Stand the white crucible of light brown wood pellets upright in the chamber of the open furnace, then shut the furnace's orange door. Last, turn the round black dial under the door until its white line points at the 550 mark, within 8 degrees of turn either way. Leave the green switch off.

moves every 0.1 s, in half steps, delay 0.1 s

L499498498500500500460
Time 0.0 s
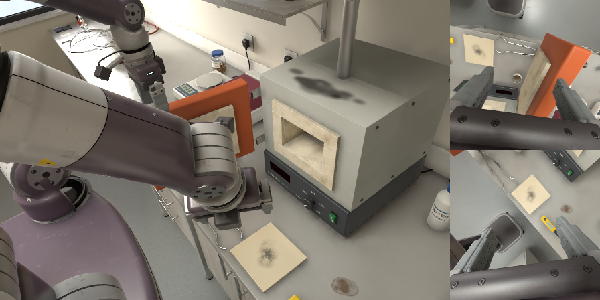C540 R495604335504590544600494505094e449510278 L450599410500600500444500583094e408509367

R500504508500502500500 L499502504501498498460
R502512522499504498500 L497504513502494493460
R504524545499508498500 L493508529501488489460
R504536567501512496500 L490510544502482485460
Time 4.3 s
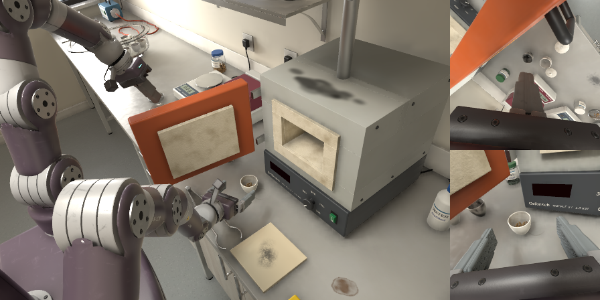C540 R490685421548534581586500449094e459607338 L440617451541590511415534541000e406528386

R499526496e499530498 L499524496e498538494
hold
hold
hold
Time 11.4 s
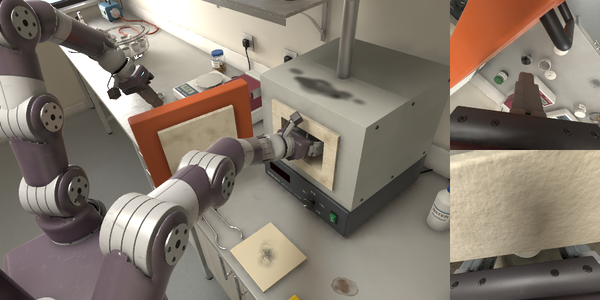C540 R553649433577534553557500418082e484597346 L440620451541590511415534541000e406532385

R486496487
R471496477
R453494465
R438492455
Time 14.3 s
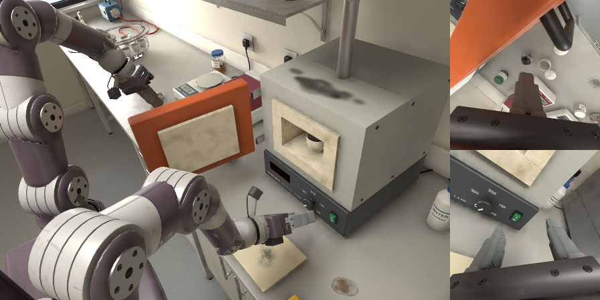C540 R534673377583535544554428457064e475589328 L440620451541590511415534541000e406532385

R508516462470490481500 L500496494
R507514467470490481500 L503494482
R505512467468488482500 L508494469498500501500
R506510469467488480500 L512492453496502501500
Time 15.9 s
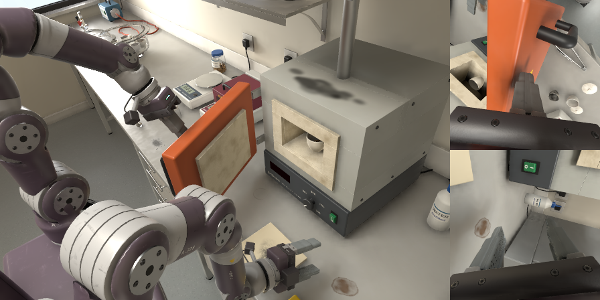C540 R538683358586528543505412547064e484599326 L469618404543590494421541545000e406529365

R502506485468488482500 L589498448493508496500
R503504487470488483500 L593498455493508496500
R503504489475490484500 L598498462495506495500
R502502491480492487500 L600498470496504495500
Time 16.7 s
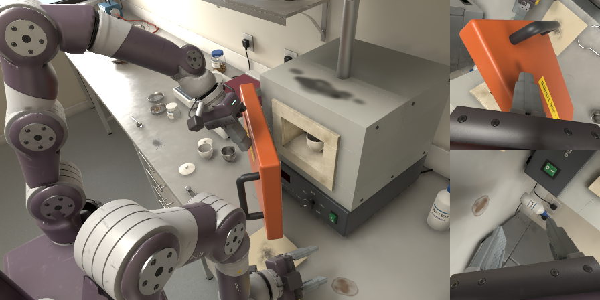C540 R539684354586526545484432571064e487601325 L510618390546587483427548548000e429534373

L594498509500500492500
L582498512500500492500
L566498513500500492500
L551498513
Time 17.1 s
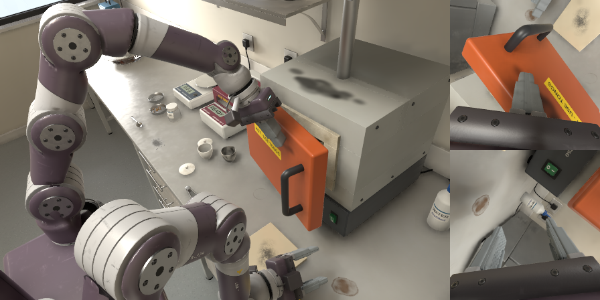C540 R539684354586526545484432571064e487601325 L526618391549585482429551548000e441540377

L539498512501498496500
L532498510501498496500
L523498508
L514498504
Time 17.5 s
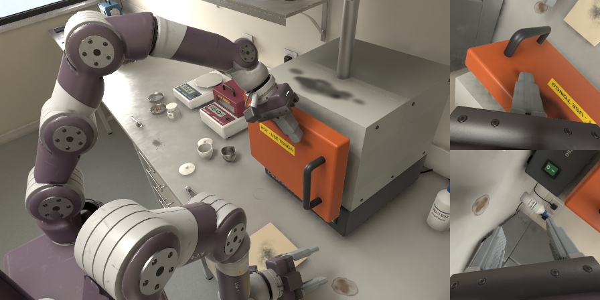C540 R539684354586526545484431571064e487601325 L534618393551584483430553548000e445544379

L502500501501500498500
hold
hold
hold
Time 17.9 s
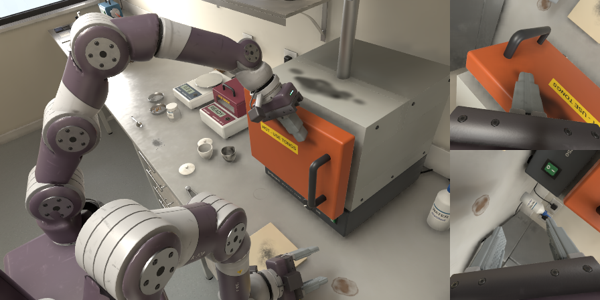C540 R539684354586526545484431571064e487601325 L535618394552584483430553548000e446544379

hold
L498498501
R498498501 L497498503
hold
hold
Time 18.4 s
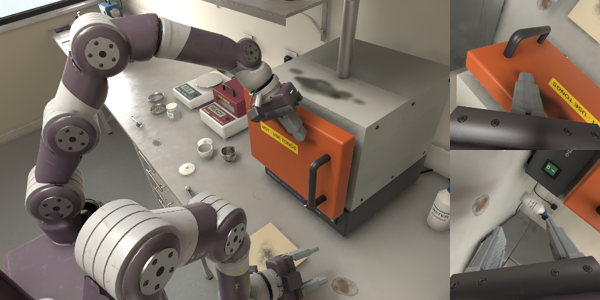C540 R539684354586526545484431571064e486601325 L535618395552584483430553548000e446544379

hold
R496502514 L489494491500500500540
R495504533 L474490482500500500540
R493508558499498498500 L455486473500500500540
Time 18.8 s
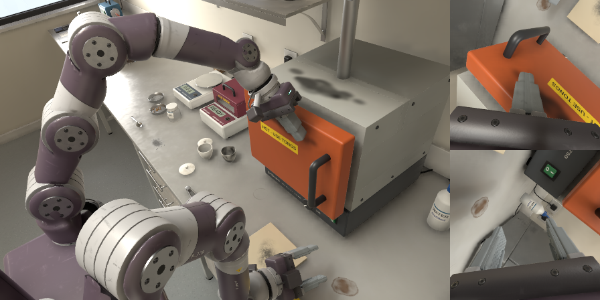C540 R539685359586526545484431571064e485602327 L532617392552584483430553548000e444543378

R490510577 L439484467500500500540
R489512594498498501500 L426482467500500500540
R488512605498498501500 L418482467500500500540
R486512606 L417484471499500502526
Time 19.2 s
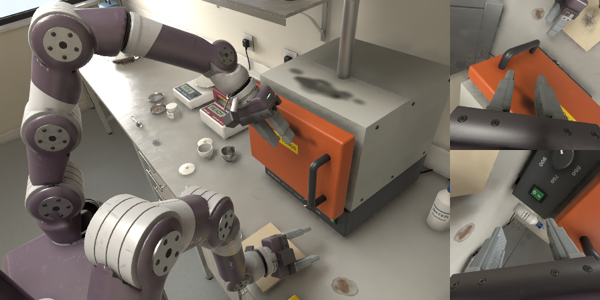C540 R537688379585525545482432571064e480607335 L517614386553583484431554548057e431535373

R486514606498498501500 L416486476
R487512601 L420486481
R490508590 L424486482
R492502567500498500500 L440490486
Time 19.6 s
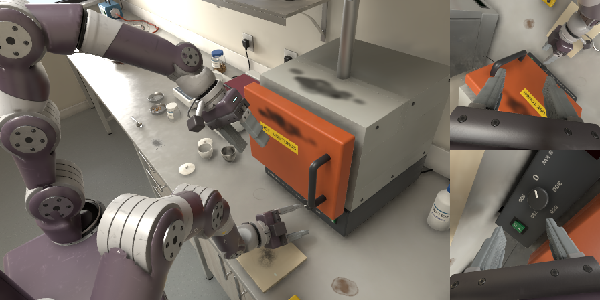C540 R534691398585526545482433572064e475613343 L503611383552583483430553548060e417530367

R494500545 L459492488
R498498521 L481496491
hold
R501498498 L499500496
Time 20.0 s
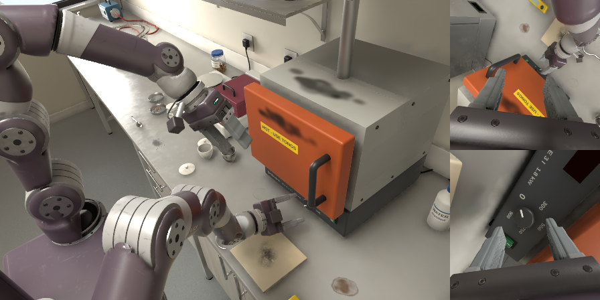C540 R533691404585526546481433572064e474616345 L498611382552584483430553548060e413529366

hold
hold
hold
hold
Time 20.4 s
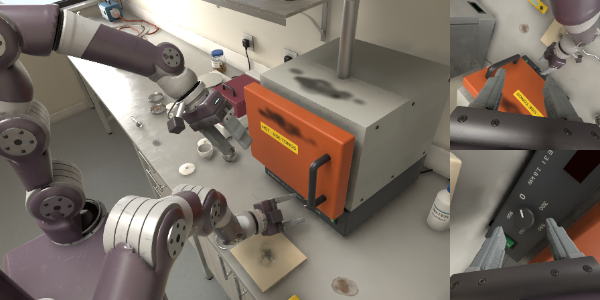C540 R534691404585526546481433572064e474616345 L498611382552584483430553548060e412529365

R499498496 L499498496
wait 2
L499498496
hold
R504500501500500500490
R517504508
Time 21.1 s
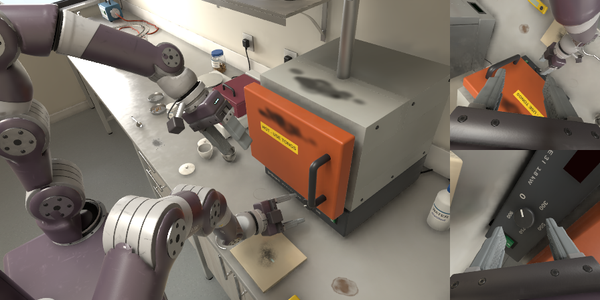C540 R534691404585526546481433572054e475616345 L498611382552584483430553548060e412529365

R527508513
R532512518
R530512519
R527510515
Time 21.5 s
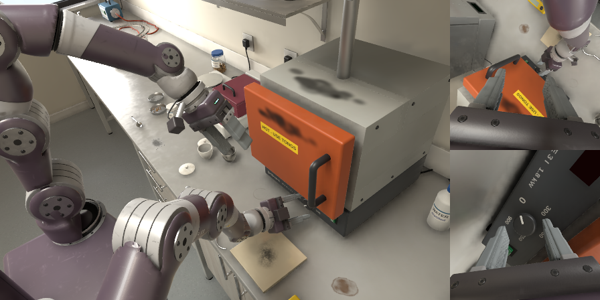C540 R541694408585526546482433572054e478621346 L498611382552584483430553548060e412529365

R520506511
hold
hold
hold
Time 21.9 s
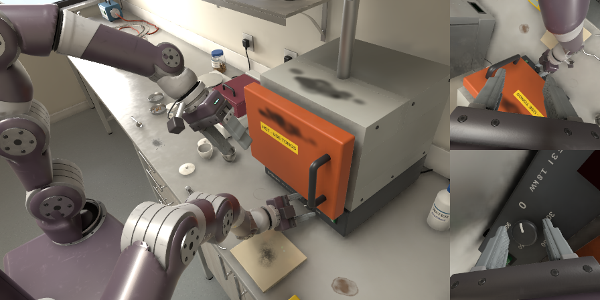C540 R543694410585526546481433572054e480623346 L498611382552584483430553548060e412529365

hold
R499498498500500500477
hold
hold
hold
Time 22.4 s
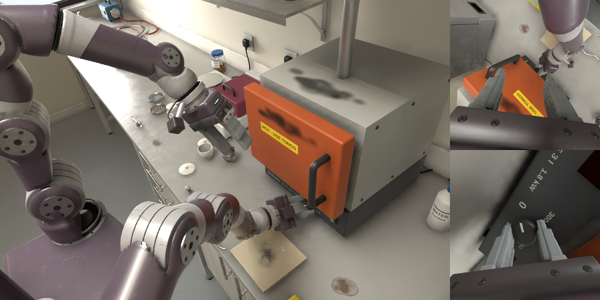C540 R543694410585526546482433572038e480623346 L498611382552584483430553548060e412529365

hold
hold
R499496498509502504490
R499496498522506513500
R499496498536510519500
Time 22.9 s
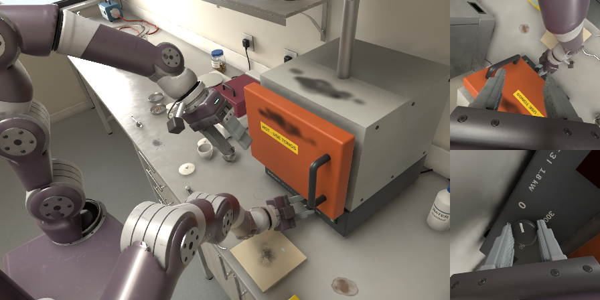C540 R543694410585527546488426566037e479623346 L498611382552584483430553548060e412529365

R499496498548514524500
R499496498556516528500
R499498498562518530500 L499498496
R499498498565520532500
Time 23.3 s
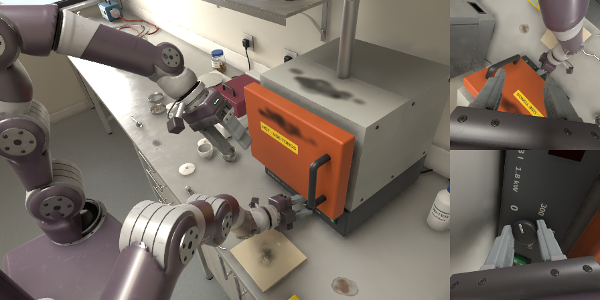C540 R543694410584527546513406532037e479623344 L498610381552584483430553548060e412529365

R499498496570522535500
R499498496576524535500
R499498496579526536500
R499498496579526536500
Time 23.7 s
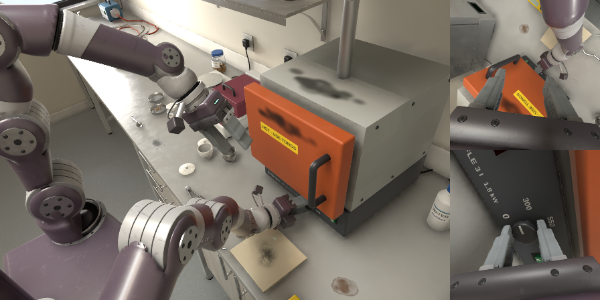C540 R543694410584528547542412478038e478624342 L498611382552584483430553548060e412529365

R497498497581526538500
R497498497579526536500
R496500495577526537500e495514495
R495500495572526536500
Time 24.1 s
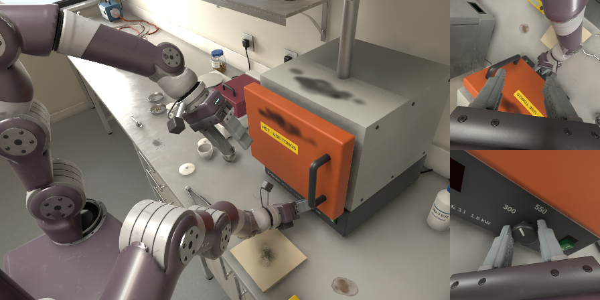C540 R543694410584527548554445436039e478627340 L498611381552584483430553548060e412529365

R496500495570526535500e497506503
R495500497564522534500
R497500497559520531500
R498500499549518528500
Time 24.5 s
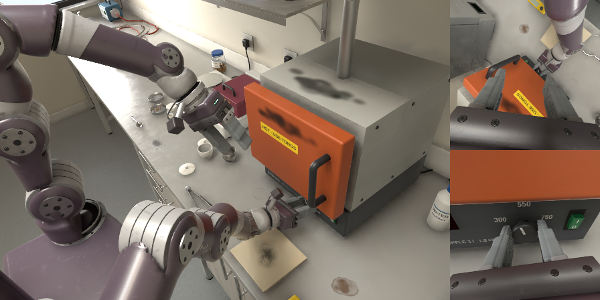C540 R543694410584526547550494414039e477628339 L498610381552584483430553548060e412529365

R498500499542516524500e500500506
R498500499530512517500
R498500501514506506500
hold
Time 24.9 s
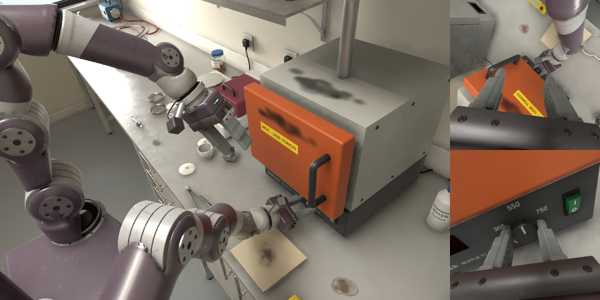C540 R543694409585525546542519411039e477628340 L498611381552584483430553548060e413529365

hold
R499498498500500500500
hold
hold
hold
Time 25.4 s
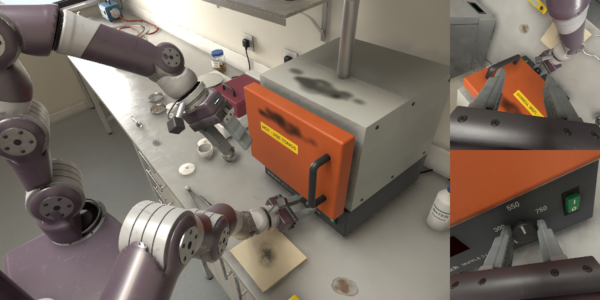C540 R543694409585525546542519411038e477628340 L498611382552584483430553548060e412529365

R499498498500500500526
hold
hold
hold
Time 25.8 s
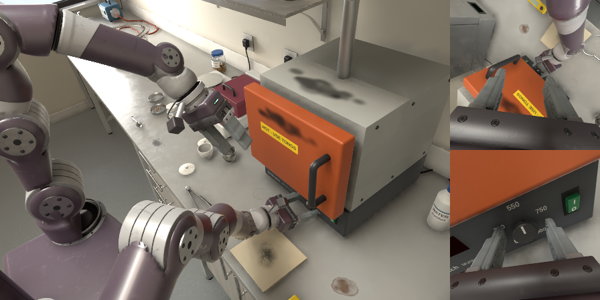C540 R543694409585525546542519411064e477628340 L498611382552584483430553548060e412529365

R498498499
R488496493
R475492486501498502500
R456482475
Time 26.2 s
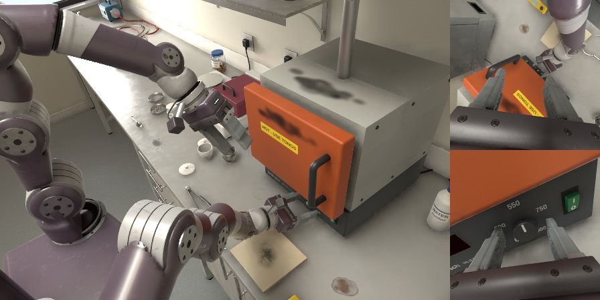C540 R541693408585526546542520412064e476626339 L498611382552584483430553548060e412529365

R438472463499500502500
R426458458496500507500
R421444456493500512500
R429438460492502515500
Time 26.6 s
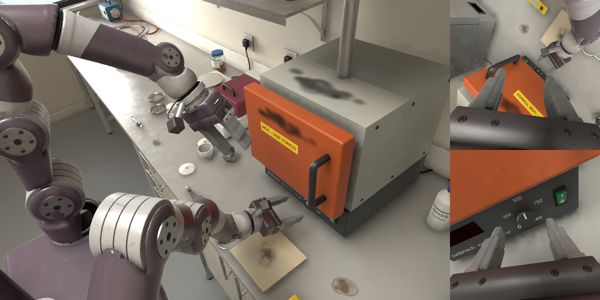C540 R526686401583531546542520412064e468611335 L498611382552584483430553548060e412529365

R438438463490502515500e469398484 Le500500500
R453450472491502513500e479418491 Le499500498
R467464480494502510500e485444490
R483480490e492474492
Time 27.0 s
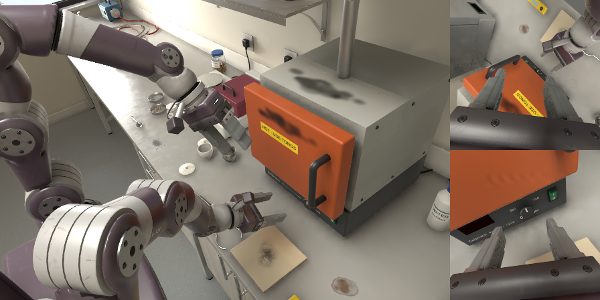C540 R516675395580541544540519410064e463594332 L498610381552584483430553548060e413529366

Re498490501 Le502498501
hold
hold
hold
